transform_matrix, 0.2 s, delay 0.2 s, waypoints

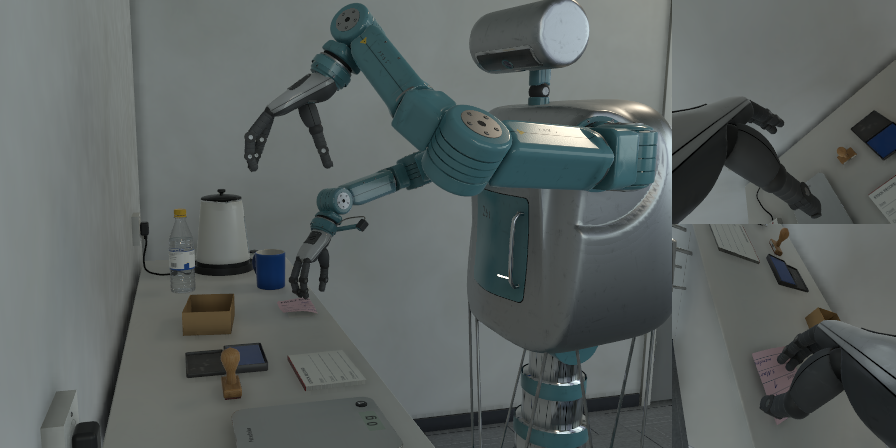R 420 -353 50, -2 -1 -100, 80 60 -3, 48, tips 15 15 124, 21 78 126, 4 79 126. L 546 99 383, 0 0 -100, -100 0 0, 96, tips 15 12 123, 21 -106 124, 4 -106 125. Camera 719 1109 454, -23 -96 -16, -97 24 0
right matrix: -0.597 0.802 -0.025 0.420 0.802 0.597 -0.010 -0.353 0.007 -0.026 -1.000 0.050; gripper: 0.048; thumb: 0.015 0.015 0.124; index: 0.021 0.078 0.126; middle: 0.004 0.079 0.126
left matrix: 0.000 -1.000 0.001 0.546 -1.000 0.000 0.001 0.099 -0.001 -0.001 -1.000 0.383; gripper: 0.096; thumb: 0.015 0.012 0.123; index: 0.021 -0.106 0.124; middle: 0.004 -0.106 0.125

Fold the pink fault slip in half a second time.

right matrix: -0.816 0.579 -0.016 0.422 0.579 0.815 -0.012 -0.354 0.007 -0.019 -1.000 0.051; gripper: 0.056; thumb: 0.016 0.011 0.124; index: 0.021 0.082 0.126; middle: 0.004 0.082 0.126
left matrix: 0.001 -1.000 -0.001 0.547 -1.000 -0.001 0.000 0.099 0.000 0.001 -1.000 0.383
